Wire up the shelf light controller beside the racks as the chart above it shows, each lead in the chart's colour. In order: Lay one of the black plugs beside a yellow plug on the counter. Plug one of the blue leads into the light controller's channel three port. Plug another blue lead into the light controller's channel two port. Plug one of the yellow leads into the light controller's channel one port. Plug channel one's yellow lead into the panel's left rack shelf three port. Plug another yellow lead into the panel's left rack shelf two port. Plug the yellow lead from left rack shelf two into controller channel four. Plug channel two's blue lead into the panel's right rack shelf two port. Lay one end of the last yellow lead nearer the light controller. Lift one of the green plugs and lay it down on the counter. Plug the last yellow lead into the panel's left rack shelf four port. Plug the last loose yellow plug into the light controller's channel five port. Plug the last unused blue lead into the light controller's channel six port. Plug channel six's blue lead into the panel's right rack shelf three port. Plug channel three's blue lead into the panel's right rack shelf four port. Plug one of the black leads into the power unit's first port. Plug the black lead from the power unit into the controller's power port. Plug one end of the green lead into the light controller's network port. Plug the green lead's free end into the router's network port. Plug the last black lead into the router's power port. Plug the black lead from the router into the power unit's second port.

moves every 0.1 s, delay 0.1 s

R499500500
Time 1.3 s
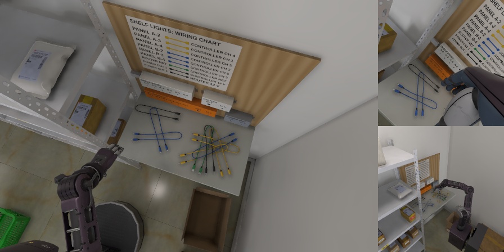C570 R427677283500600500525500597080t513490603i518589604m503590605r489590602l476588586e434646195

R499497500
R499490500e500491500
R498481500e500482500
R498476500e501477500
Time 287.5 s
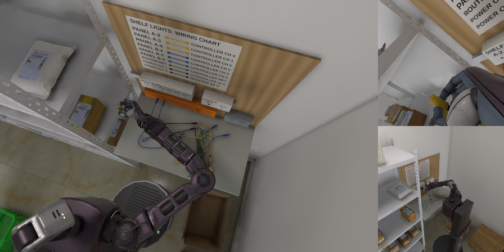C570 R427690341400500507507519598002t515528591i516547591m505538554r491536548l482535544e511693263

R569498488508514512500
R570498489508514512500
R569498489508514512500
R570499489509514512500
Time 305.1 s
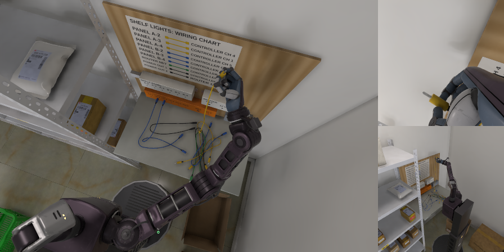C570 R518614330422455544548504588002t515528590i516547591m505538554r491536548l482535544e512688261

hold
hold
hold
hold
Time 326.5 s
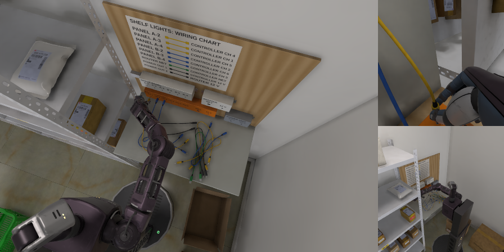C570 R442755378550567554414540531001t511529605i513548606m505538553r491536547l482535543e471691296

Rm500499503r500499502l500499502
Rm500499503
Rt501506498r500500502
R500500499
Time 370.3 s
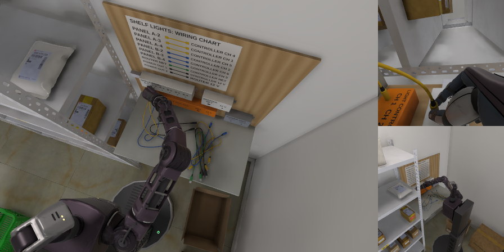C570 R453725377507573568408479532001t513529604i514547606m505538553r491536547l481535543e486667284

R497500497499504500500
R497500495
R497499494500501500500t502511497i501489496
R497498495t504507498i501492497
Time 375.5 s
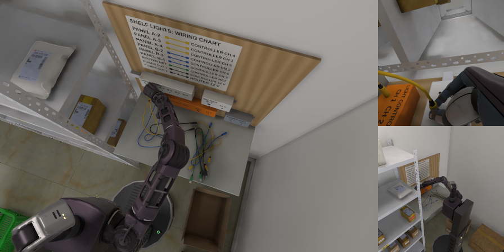C570 R455725380510577563411479540001t513529604i514547606m505538553r492536547l482535543e485668285

Rt503514495i500485494
Rt501507498i500492497
Rt500501500i501499500
Rt500498500i501502500
Rt501497500i501504500
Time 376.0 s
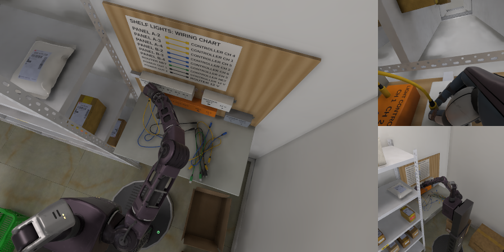C570 R455725380510577563411479540002t513528605i514548606m505538553r492536547l482535543e485668285

Rt501492499i501510499m500500502r500500501l500500501
Ri500509499m500499506r500497503l500499503
Rt500497500i499505500m500498506r500499504
Rt499500500i498501500m500499506r500498506l501499504
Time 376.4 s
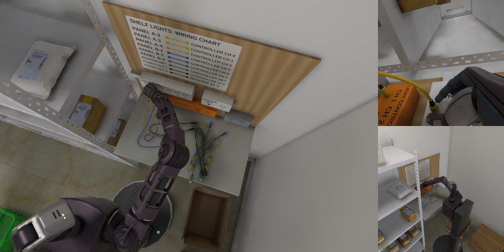C570 R455725380510577563411479540013t513521604i515556605m505538555r492536548l482534544e485668285

R499497498t499502500m500500504l500500503
R499492494m500500502r500499504
R499489492500503501500m500500502l500500501
R498490491500507502500l500500501
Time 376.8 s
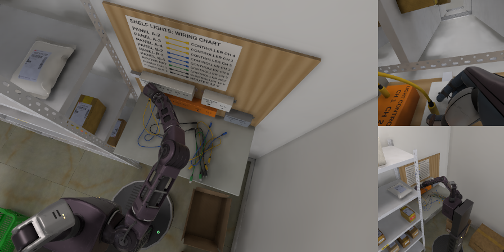C570 R455724379510577562411479540012t513522604i513557606m506537561r492534554l482534548e485667284

R498494493500508503500r500500501
R499496496
Rl501499501
hold
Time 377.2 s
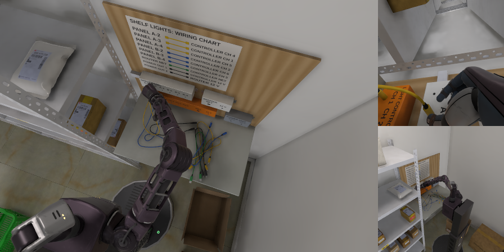C570 R455721376513578562415476547012t513522604i513557606m506536562r492534555l481534549e487664282

R498500499
hold
Rt500496501i500504501
Rt500487502i499515502
Rt500476501i500525500
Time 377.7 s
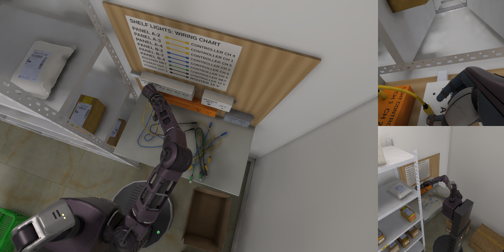C570 R455721376513578562415476547015t512520605i513559606m506536562r492533556l482533550e487664282

Rt500473498i500526497
Rt500479497i501517496
hold
hold
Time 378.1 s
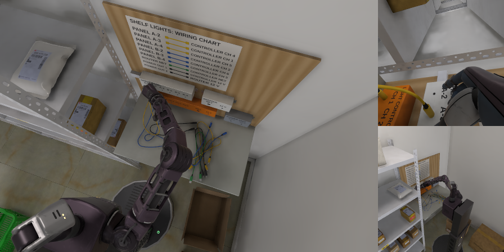C570 R455721376513578562415476547057t512492604i513587604m506537562r492533556l482533550e487664282

hold
hold
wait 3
R501497492500511503500t500508500i499492499
R504495483501521507500t501513497i500483491
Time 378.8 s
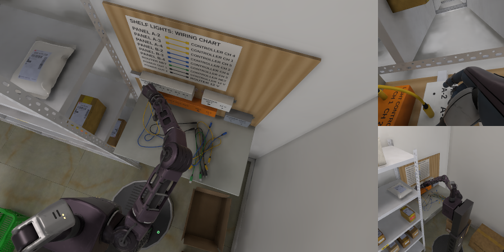C570 R455721376513578561416476548060t512490603i513588604m506537562r492534556l482533550e487664282

R508496475501527509500t500515490i500483488
R512499472501527510500t500513487i501488489e523505483
R516504471500527510500t500511490i501490495e521507484
R519507470500527509500t501511495i501490499
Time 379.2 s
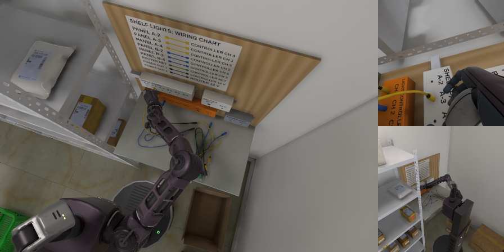C570 R459720366524579556442466574032t513508594i513568592m506537562r492534556l482533550e495664275

R523510468500527509500t501510498i500495500
R526513466501527509500t501505499i501495500
R529516465501527509500i500496500e517513486
R530518465500527509500
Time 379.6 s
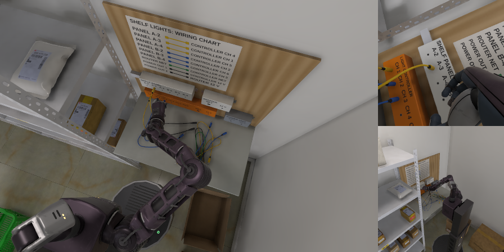C570 R469725353532583546478460589017t514518590i514560592m506537562r492534556l482533550e503669269

R532520464500528509500t500501500i500498500
R534523463500528510500t500504500
R536525462500528509500t500502500e516517483
R537525463499527509500t500503499i501496498m500500499r500500499e512512484
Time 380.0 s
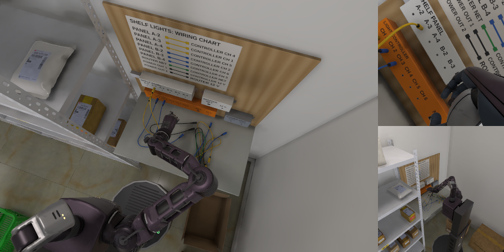C570 R482733338535587534518458589014t514520590i514557592m506537562r492534556l482533550e509676263

R536526464499527509500t500502500i500500499m499500500r500501500e505495490
R536528463500527510500t500502500i500498499e497481497
R537527465500528509500t500500501i499502501m500500501e494477501
R537527465500528509500i500501501e497488499
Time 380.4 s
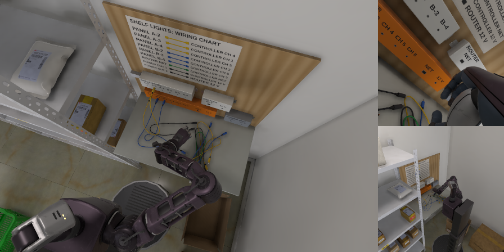C570 R496744323533592522554463576011t514522590i515555591m505536562r492534556l482533550e512675258

R538527468499528510500r500499500e505502491
R537527469499528510500e511512485
R534527471499527510500e511516485
R530527472500528509500e509515488
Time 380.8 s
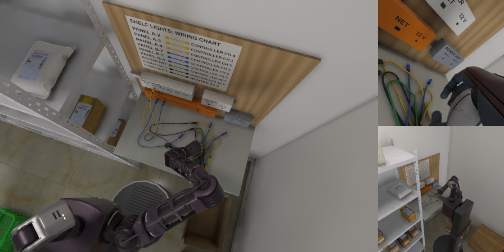C570 R511755309526596510582472550012t514522591i515556592m505536563r492533556l482533550e513675255

R526525474500528509500e507514490
R524522476500527508500
R521520480500527509500
R518519483500527509500
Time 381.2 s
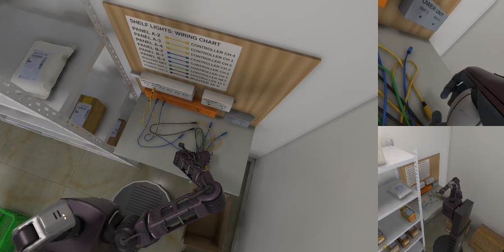C570 R521765299516599503598484515012t514522591i515556592m505536563r492533556l482533550e517681250

R514518488501527510500
R510515491501526509500
R506510495500521507500
R502506498500514505500
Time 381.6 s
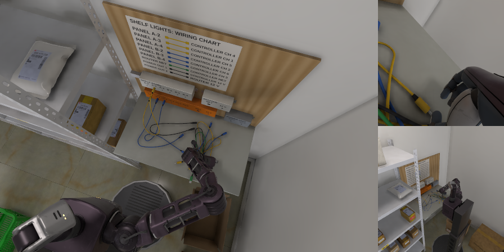C570 R526772294503600500598497478012t514522591i515556592m505536563r492533556l482533550e518686249

R500502500500507502500
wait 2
R499499499500500500500
hold
R499501502t500502499i500498499
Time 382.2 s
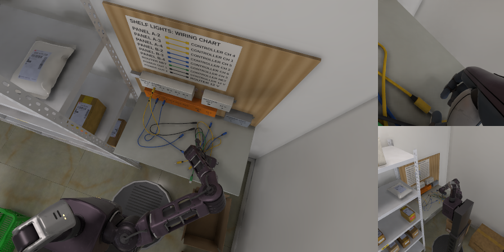C570 R527773294500600500595500469012t514522591i515556592m505536563r492533556l482533550e517687250

R500505508t501507498i501494498m500500498r500501498l500500499
R501508511500501500500t500503499i500498499m500500499r500501500l500501500e495503512
R502510511t501507498i501494498m500500498r500501498l500501499e494504514
R501511508500501500500t500499500i500499500m500500501r500500501l500500501
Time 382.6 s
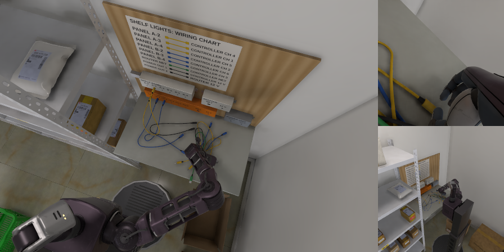C570 R527775297500600500595500468006t515526589i515553590m505536561r492534555l482533549e516688253

R499511504t500503499i500495499m500500499r500500499l500500499
R499510501t499496502i499504502m500500501r500499501l500499501
R499508499
R499505499t500496502l500500501
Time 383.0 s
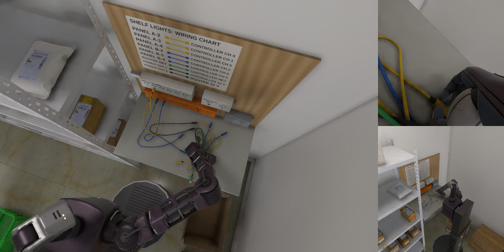C570 R528780298500600500595500468005t514527590i515552591m505536561r492534555l482533550e515691256

hold
R499501500
hold
hold
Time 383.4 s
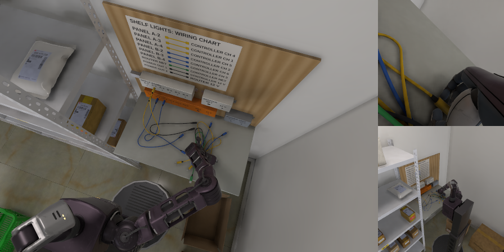C570 R528780298500600500595500468008t514525591i515554591m505536562r492533555l482533550e515692256

hold
R499501500500500500500t500504500i500496501
Rt500505500
Ri500495501
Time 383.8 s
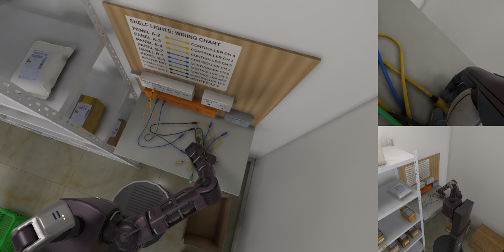C570 R528780298500600500595500468006t514526591i515553591m505536562r492533555l482533550e515692256

Ri501495500
Rt500498500i500499500
Rt500501498i500496498m500500499r500501499l500500499
Rt501503498i501495498m500500497r500500497l501500498
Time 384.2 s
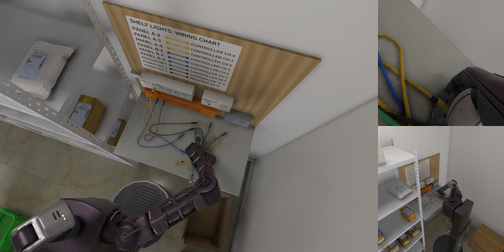C570 R528780298500600500595500468003t514527591i515550591m505536562r492533555l482533550e515692256

R498498499
R498496499m500500497l501500498
Rt500504499m500500497r500500498l500500498
Rr500500498l500500498
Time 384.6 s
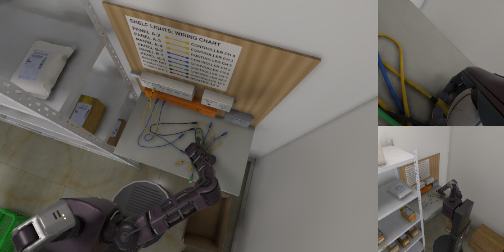C570 R528780298500600500595500468002t515527590i516548591m505536558r492533553l483533548e515691256

Rm500500497r500500498l500500498
hold
Rt500505498i500496498r500501498l500501498
hold
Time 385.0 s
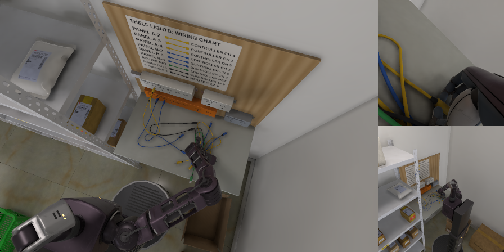C570 R528780298500600500595500468002t514528590i516548591m505536555r492533550l482533546e515691256

Rm500501499
hold
Rr499501499l500501499
R499498500
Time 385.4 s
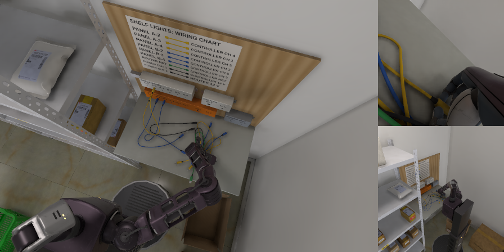C570 R528780298500600500595500468002t514528590i515548591m505537554r492534549l482534544e515691256

R499495499
R499487496502498501500
R498478492504495503500
R500464490503487508500
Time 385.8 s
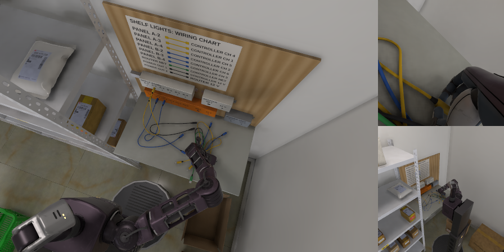C570 R528777298499600501595502470002t514528590i515548591m505537554r491535548l482535544e516690254

R501454489501478512500
R504449490500471513500
R507450492499468510500
R511452496499467507500
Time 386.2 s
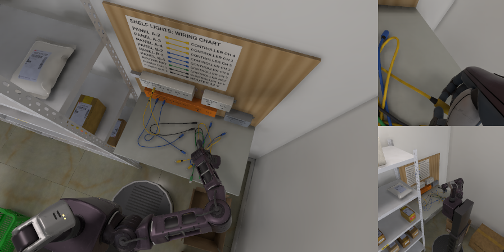C570 R528759294483599501599517500002t514528590i515548591m505537554r491535548l482535544e521683235

R513454500499466504500
R513455505499466501500
R511456510499466498500
R509456515499467496500
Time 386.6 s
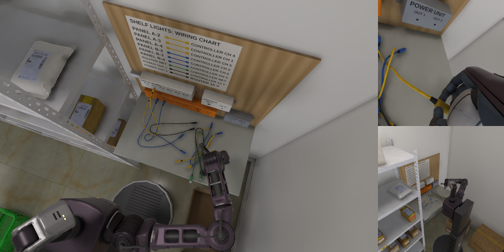C570 R534741294481598491587521544002t514528590i515548591m505537554r491535548l482535544e522682220

R507457519499466494500
R505457521499466493500
R503459521498467491500
R501458522498467490500e495480515
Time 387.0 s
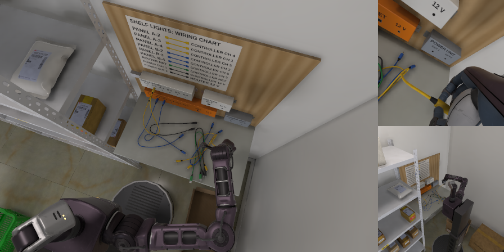C570 R537724301495598484560516578002t514528590i515548591m505537554r491535548l482535544e521678221

R499459523498468489500
R497459523498468489500
R496460523499469488500
R495461522500469488500
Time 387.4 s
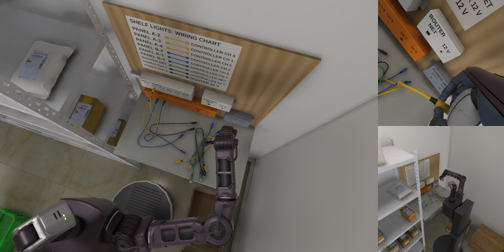C570 R538707310517597483523513596002t514528590i515548591m505537554r491535548l482535544e519670228

R493458522501470487500
R490437524506475484500e489476515
R488411526513483482500e483465512
R487383521519489480500e477457509
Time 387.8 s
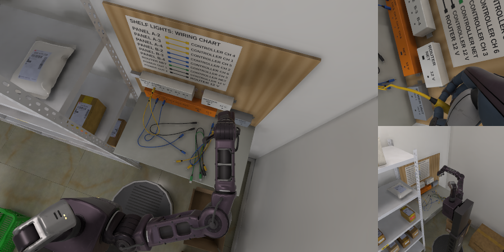C570 R537686320540592498488508599002t514528590i515548591m505537554r491535548l482535544e516663235

R487370512521492480500e472456509
R489361501523496480500e467455509
R492363494524500482500e461456513
R494393492520502487500e465466514
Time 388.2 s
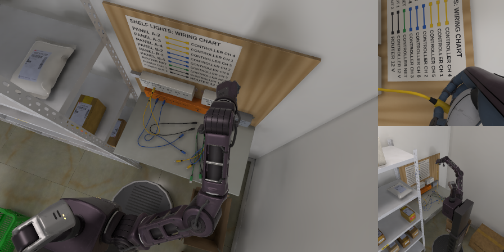C570 R533634326561575526477484596002t514528590i515548591m505537554r491535548l482535544e505646240

R496431494514503492500e473479513
R499469497
R501489499
R501499500
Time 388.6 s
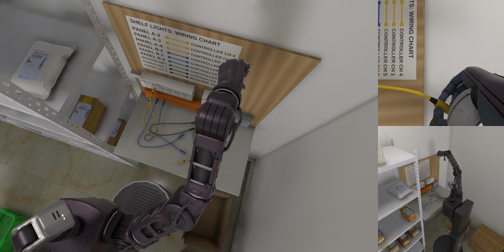C570 R532609324569563536478471593002t514528590i515548591m505537554r491535548l482535544e494635245

hold
hold
hold
hold
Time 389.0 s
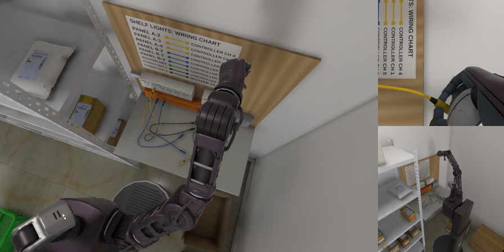C570 R533609324569563536478471593002t514528590i515548591m505537554r491535548l482535544e493635245

hold
hold
hold
hold
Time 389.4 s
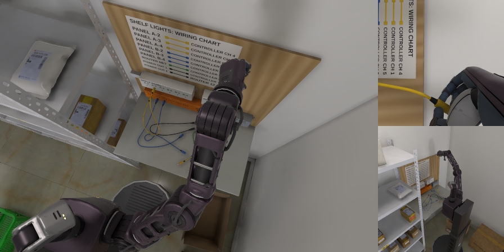C570 R533609324569563536478471593002t514528590i515548591m505537554r491535548l482535544e493635245

hold
hold
hold
hold
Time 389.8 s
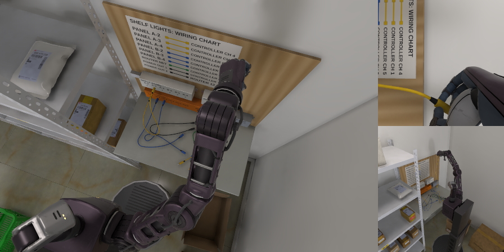C570 R533609324569563536478471593002t514528590i515548591m505537554r491535548l482535544e493635245

hold
hold
hold
hold
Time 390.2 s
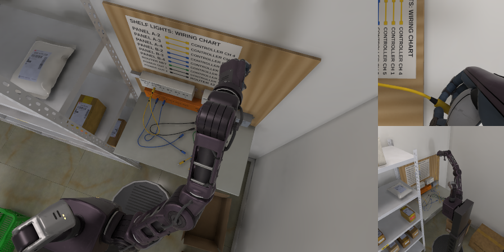C570 R533609324569563536478471593002t514528590i515548591m505537554r491535548l482535544e493635245

hold
hold
hold
hold
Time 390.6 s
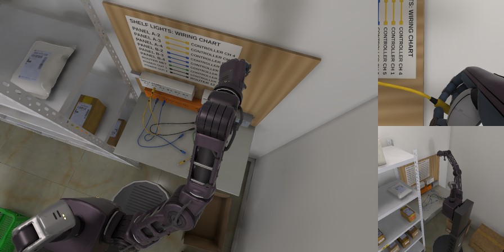C570 R533609324569563536478471593002t514528590i515548591m505537554r491535548l482535544e493635245

hold
hold
hold
hold
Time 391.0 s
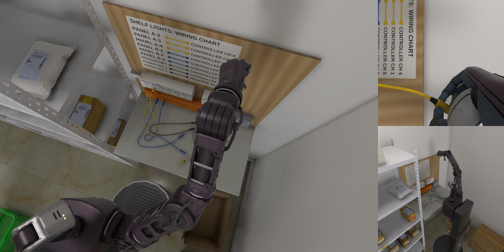C570 R533609324569563536478471593002t514528590i515548591m505537554r491535548l482535544e493635245

hold
hold
hold
hold
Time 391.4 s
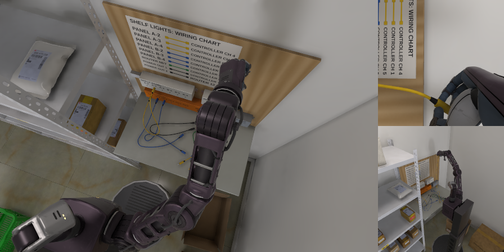C570 R533609324569563536478471593002t514528590i515548591m505537554r491535548l482535544e493635245

hold
hold
hold
hold
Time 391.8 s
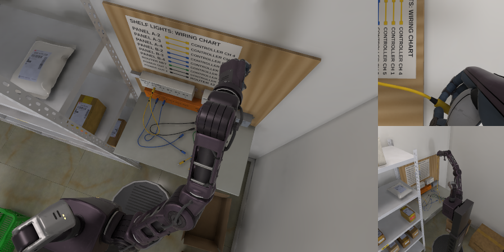C570 R533609324569563536478471593002t514528590i515548591m505537554r491535548l482535544e493635245

hold
hold
hold
hold
